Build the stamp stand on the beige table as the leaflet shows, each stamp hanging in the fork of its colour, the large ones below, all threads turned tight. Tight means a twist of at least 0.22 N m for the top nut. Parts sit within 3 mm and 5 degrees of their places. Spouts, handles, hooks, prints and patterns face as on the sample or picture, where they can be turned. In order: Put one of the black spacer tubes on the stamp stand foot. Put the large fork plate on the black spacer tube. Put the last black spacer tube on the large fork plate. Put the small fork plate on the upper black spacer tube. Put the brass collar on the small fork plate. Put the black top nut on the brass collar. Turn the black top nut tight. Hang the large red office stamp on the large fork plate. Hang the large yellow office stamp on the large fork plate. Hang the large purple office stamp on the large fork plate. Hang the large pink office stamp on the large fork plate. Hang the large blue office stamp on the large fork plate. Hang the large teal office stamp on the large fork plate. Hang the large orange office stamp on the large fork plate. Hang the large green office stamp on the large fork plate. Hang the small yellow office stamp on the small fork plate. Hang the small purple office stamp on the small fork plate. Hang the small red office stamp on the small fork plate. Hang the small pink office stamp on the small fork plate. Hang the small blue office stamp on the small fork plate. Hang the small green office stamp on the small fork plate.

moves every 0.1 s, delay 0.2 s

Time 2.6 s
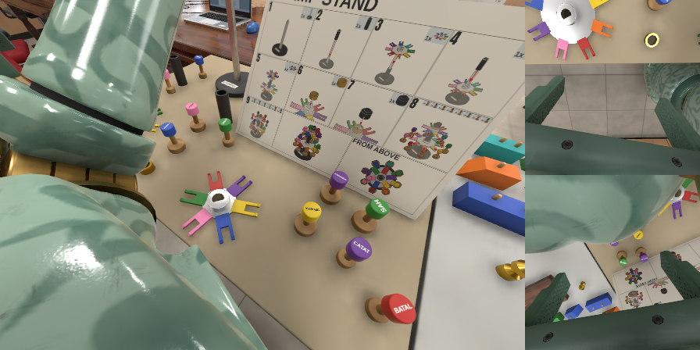C553 R521497258500600500433500575110e568476214 L410527318499600500566501424110e481490326 E549553

hold
L500499499
L499498499
Re502499501 L499497499e499497499
L499495499
Re503498501 L499493499e500494498
R500501499 L500492500
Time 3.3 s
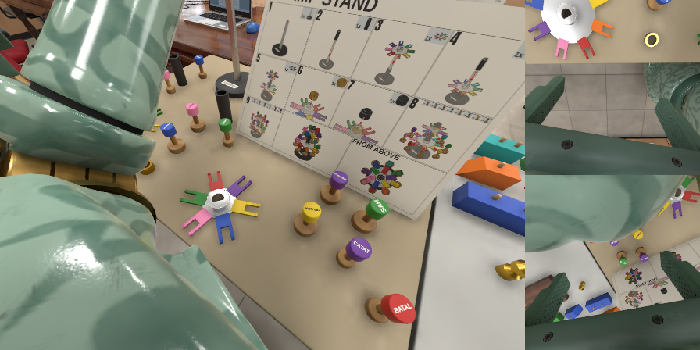C553 R522498259500600499433500575110e569477215 L410527318499600500566501425110e481490325 E549553

Re503498501 L500491500e500492496
Re503497501 L500489499e500490496
Re504496501 L499487499e499488496
Re504496501 L499487499e499488496
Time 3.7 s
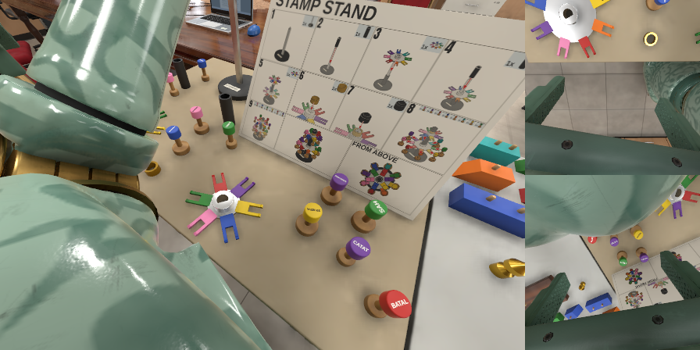C553 R523501260500600499433500575110e571479216 L412527319499600500566501425110e482490325 E549553

Re504496501 L500486499e499487495
Re503496501 L500484499e499486494
R500500500e503495500 L499483499e499485493
Re503495500 L499482500e499483493
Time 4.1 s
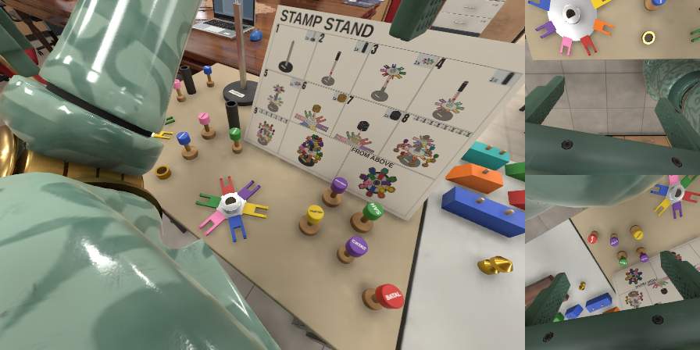C553 R526508262500600499433500575110e576484219 L414528322499600500566501424110e485492326 E549553

R500500500e503494500 L500480499e499482493
Re503494499 L500480499e499482493
Re503494499 L500480499e499482493
Re502494498 L500478500e498480492
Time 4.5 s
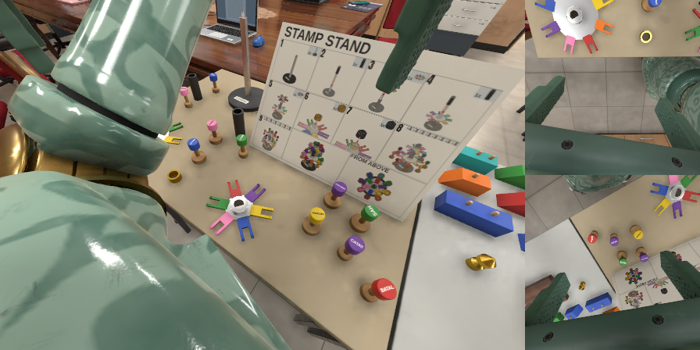C553 R530516265500600499433500575110e581490222 L418529325499600500566501424110e488493326 E549553

Re502493498 L499477500e498480492
Re502493498 L499477499e498480492
Re501492497 L500477499e499479491
Re501493497 L500477499e499479491
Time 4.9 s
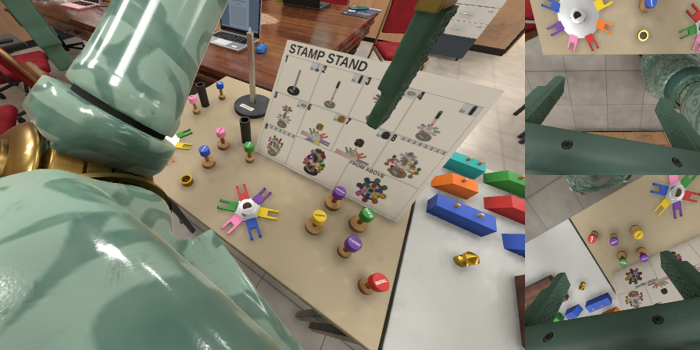C553 R533526269500600500433500575110e585497225 L422529328499600500566501424110e492494326 E549553

Re501493497 L500476500e498479492
Re500492497 L500475500e498478492
Re500492496 L500476499e498478492
R500500499e500492496 L500476499e498478492
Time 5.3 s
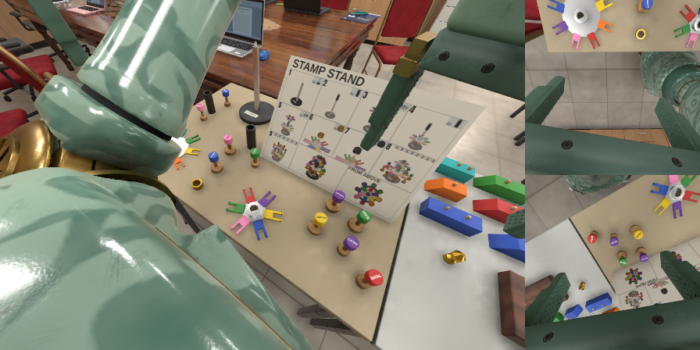C553 R537536272499600500433500575110e590503227 L425529331499600500566501424110e495495326 E549553

Re500492496 L500476500e498478492
Re499492496 L500476500e498478493
Re499491496 L500477500e498479493
Re499491496 L500477500e498479493
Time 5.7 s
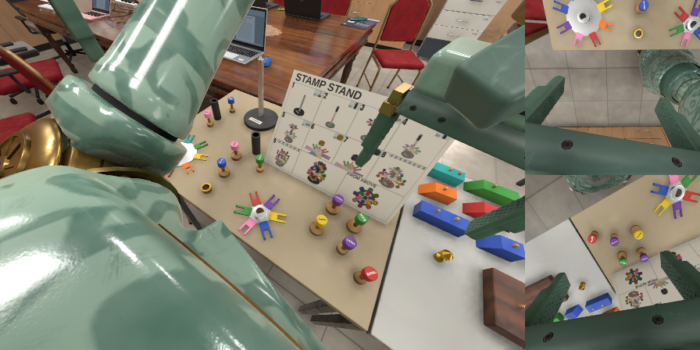C553 R541546275499600499433500575110e593510229 L429529335499600500566501424110e498496325 E549553

Re499492497 L500478500e498480494
Re499492497 L500478499e498480494
Re498492497 L500479499e498481495
Re498491497 L500480500e498481495
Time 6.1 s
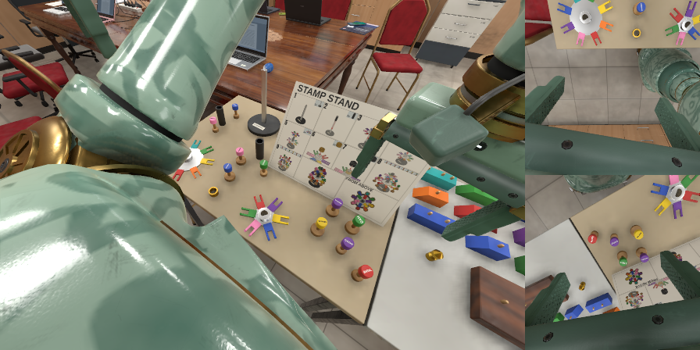C553 R544555278499600500433500575110e596516230 L432529338499600500565501424110e501497325 E549553

Re498491497 L499481500e499482495
Re498493497 L499482499e499483496
R500499499e498492497 L500483499e499484497
Re498492497 L500484500e500485497
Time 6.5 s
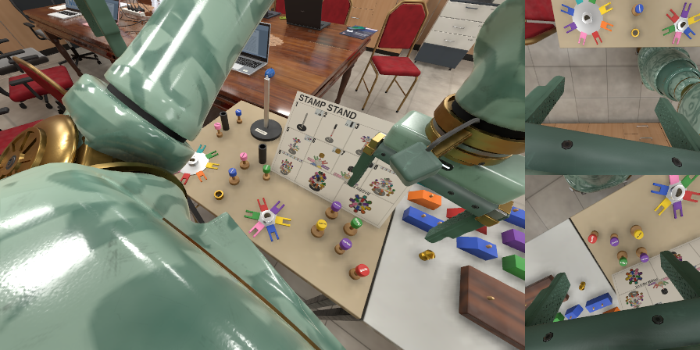C553 R546564280499600500433500575110e598521230 L435529340499600500566501424110e503498325 E549553

Re498494498 L500486500e499486497
Re498495498 L500487500e499488497
Re499495499 L500488500e499489497
Re499495499 L500489500e499490497
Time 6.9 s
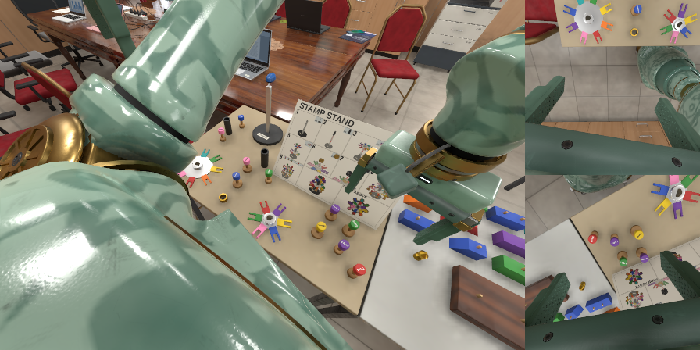C553 R549573282499600500433500575110e600527231 L437531342500600500565501424110e504500326 E549553

R500498499e499496499 L500490499e500491498
Re499496499 L500492499e499492499
L500494499
Re499498500 L500495500e500496499
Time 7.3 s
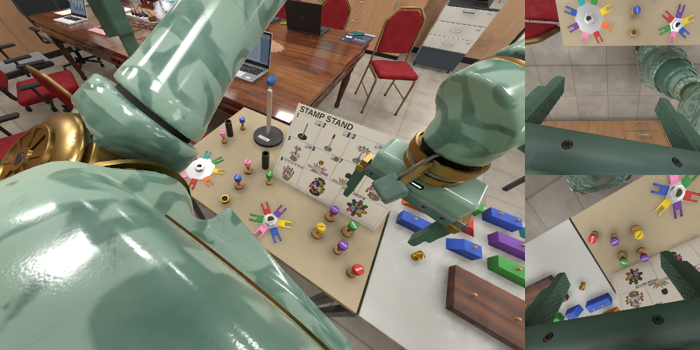C553 R550576283499600500433500575110e600529231 L438530343500600500566501424110e505500326 E549553

hold
hold
hold
hold
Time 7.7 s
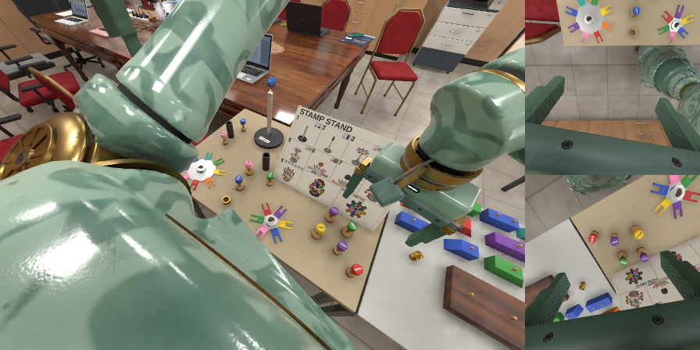C553 R550579283499600500433500575110e601530231 L439531343500600501565501424110e505500326 E549553

B500500501
B500502511
B499504527
B499506545
B499508556
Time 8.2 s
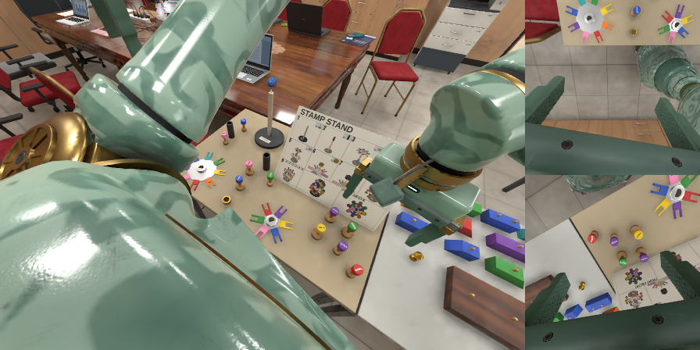C553 R550578283499600500433500575110e600530231 L439530343499600501565501424110e505500326 E549553

B499509559
B498508554
B499506541
B500504523
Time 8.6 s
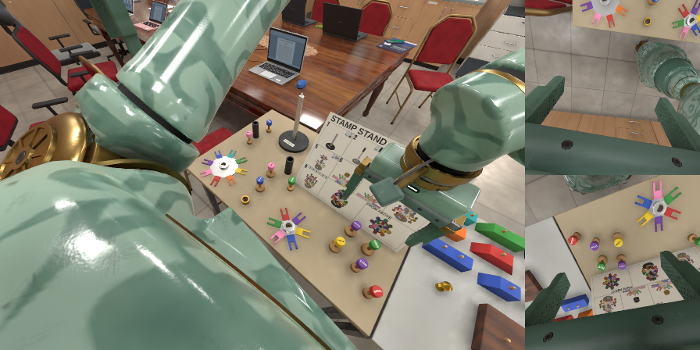C553 R550578283499600500433500575110e601530231 L439531343500600500565501424110e505500326 E549553

R501500499500500500500 B500502513
B501503520
R500499499 B502505537
B503507552
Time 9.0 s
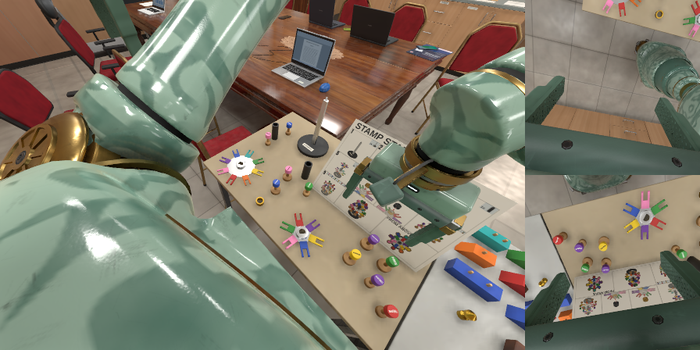C553 R550578283500600500433500575110e601530231 L439531343500600500565501424110e505500326 E549553

B504508559
B504509558
B503507548
B502505532
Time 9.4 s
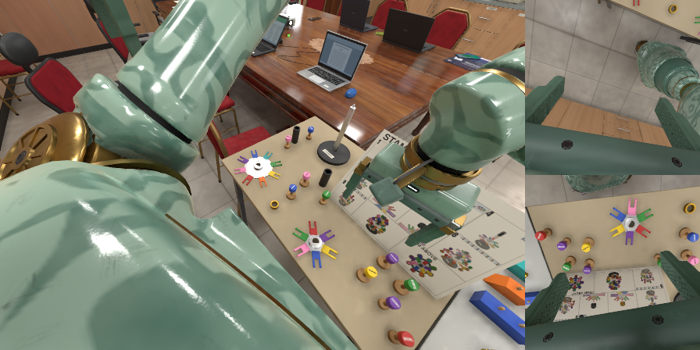C553 R550578283500600500433500575110e601530231 L439531343500600500565501424110e506500326 E549553

B501502515
B502501514
B504503528
B506505546
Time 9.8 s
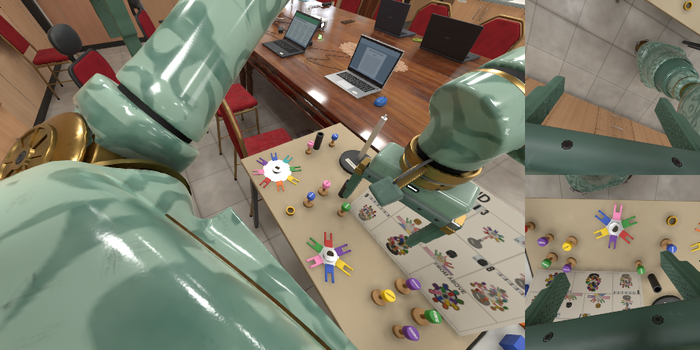C553 R550578283500600499433500575110e601530231 L439531343500600500565500424110e506500325 E549553

B507507557
B508507560
B508506554
B506504541
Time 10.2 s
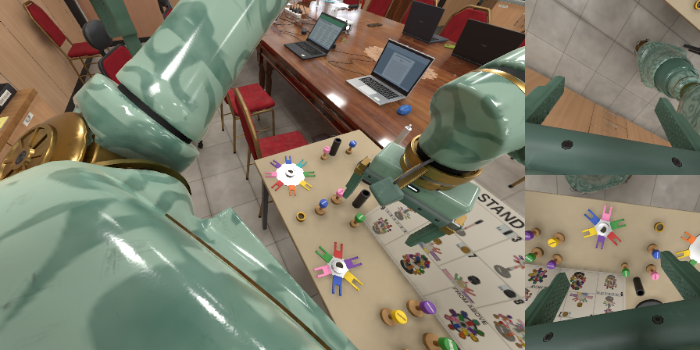C553 R550578283499600500433500575110e601530231 L439530343500600500565501424110e505500326 E549553

B503502523
B502501513
B504501520
B507502537
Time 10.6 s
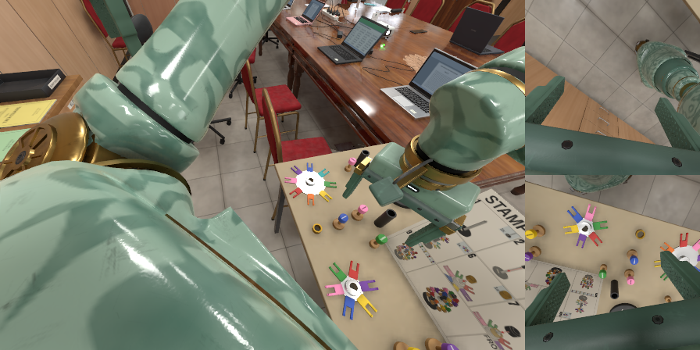C553 R550578283500600499433500575110e601530231 L439531343500600500565500424110e505500325 E549553

B510503553
B512503559
B512503558
B510502547
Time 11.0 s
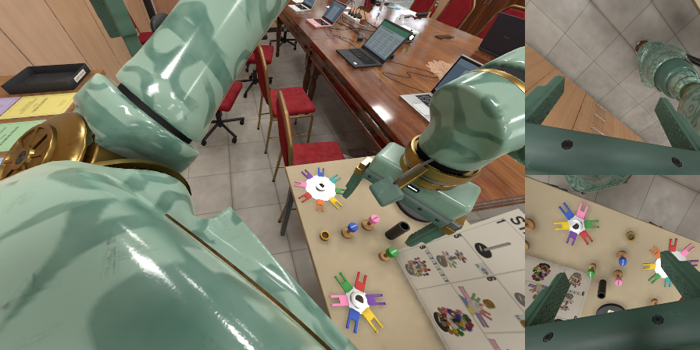C553 R550578283499600500433500575110e600530231 L439530343499600501565501424110e505500326 E549553

B506501530
B503500515
B503499515
B507499530
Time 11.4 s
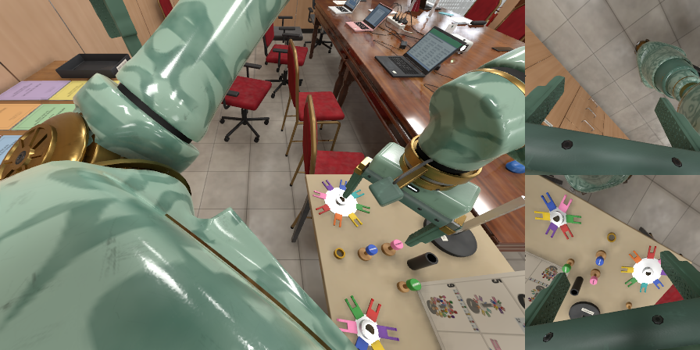C553 R550578283500600499433500575110e601530231 L439531343500600500565500424110e505500325 E549553

B511498547
B514498558
B515498559
B513498553
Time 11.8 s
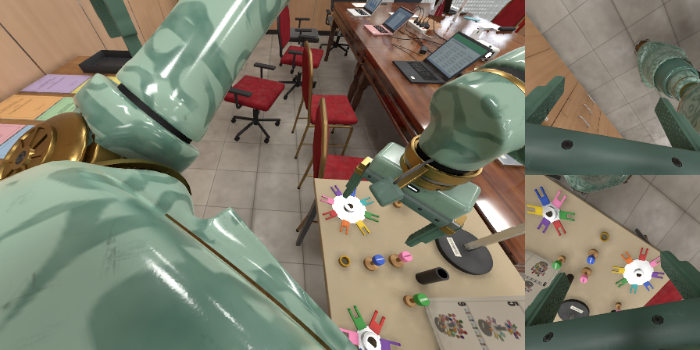C553 R550578283499600500433500575110e601530232 L439530343500600501565501424110e505500326 E549553

B509499540
B505499521
B503499512
B505497521
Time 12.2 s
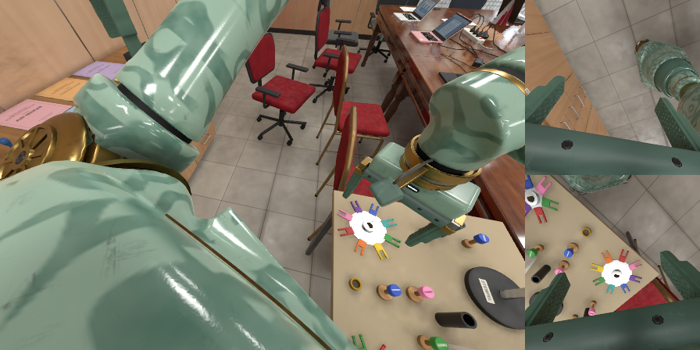C553 R550578283499600499433500575110e600530231 L439530343500600500565501424110e505500325 E549553

B510494539
B514492554
B515492559
B514493557
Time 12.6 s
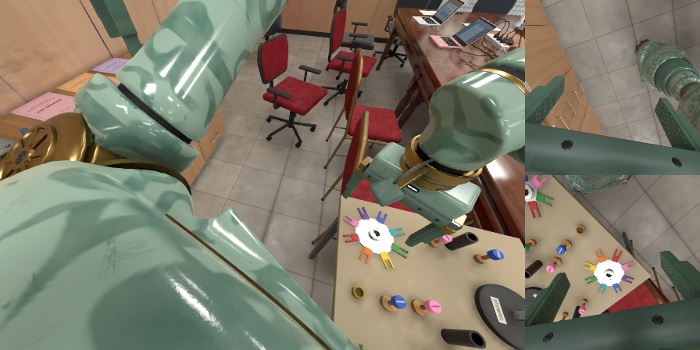C553 R550578283500600500433500575110e601530232 L439530343500600501565501424110e506500326 E549553

B511494546
B507496529
hold
hold
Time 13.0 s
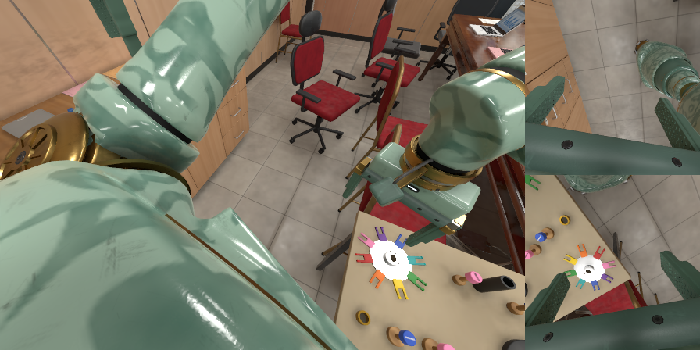C553 R550578283499600499433500575110e601530231 L439530343500600500565501424110e505500325 E549553

hold
hold
hold
hold
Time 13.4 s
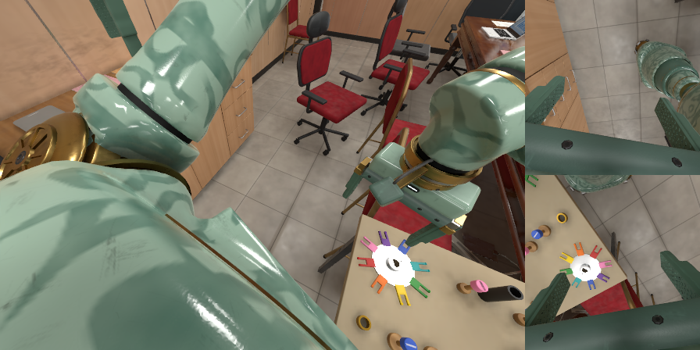C553 R550578283500600500433500575110e601530231 L439530343500600501565501424110e505500326 E549553

hold
hold
E489500
E467500
E437500
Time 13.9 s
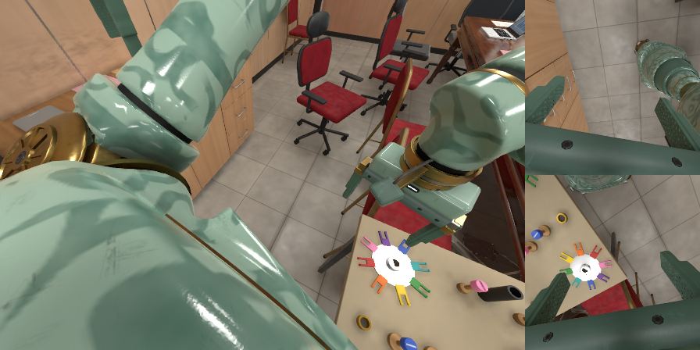C553 R550578283499600500433500575110e601530231 L439530343500600500565501424110e505500326 E549553

E406500
E378500
E356500
E342500
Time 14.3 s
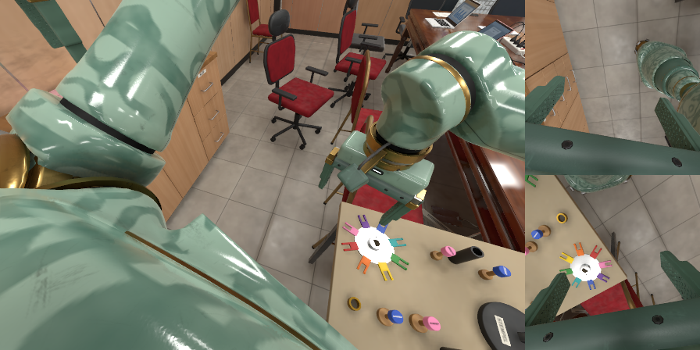C553 R537578293500600499419500559110e598530252 L416530328499600500580501440110e485500325 E536553

E338500
E344500
E359500
E383500
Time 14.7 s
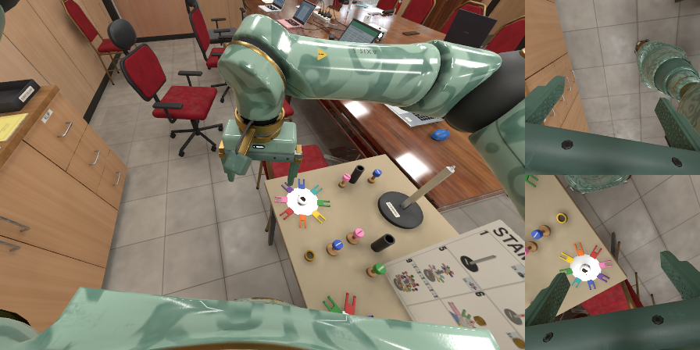C553 R491578303500600499400500499110e564530306 L373530259499600500600501499110e430500297 E500553

E413500
E447500
hold
hold
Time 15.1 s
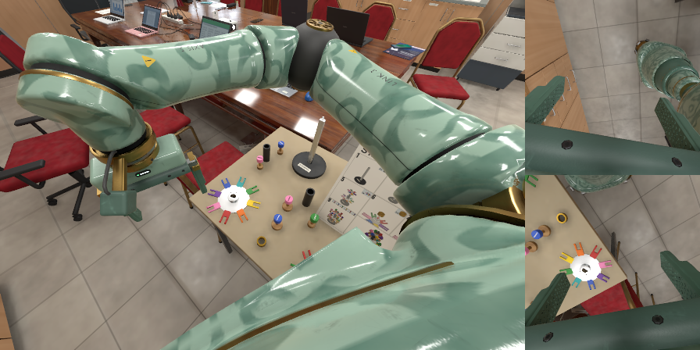C553 R454578288500600499415500448110e514530328 L375530189499600500586501551110e404500251 E469553

hold
hold
hold
hold
